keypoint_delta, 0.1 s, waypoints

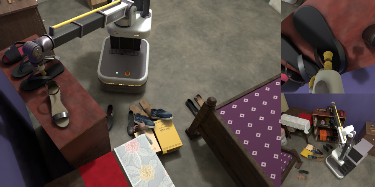R -462 1072 760, 0 100 0, 45 0 -89, 40. Camera 2079, 5 85 52, 100 -6 0

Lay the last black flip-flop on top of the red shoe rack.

R515449513501500500501500500
